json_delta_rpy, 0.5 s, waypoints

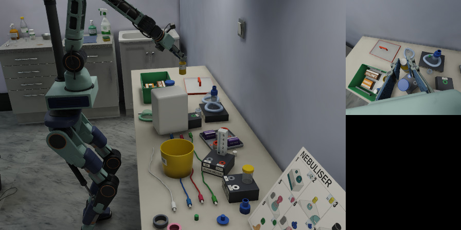R 565 44 299, 61 40 -69, 55 -84 0, 22. Base. Camera 399 -1680 793, 6 90 -43, 100 -8 -2

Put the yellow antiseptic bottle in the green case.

{"arm": {"position": {"x": -91.8, "y": 155.3, "z": -97.6}, "rotation": {"roll": 0.1, "pitch": 0.3, "yaw": 24.3}, "grip": 0.10}, "base": {"forward": 0.0, "left": -0.1, "turn_left": 0.0}}
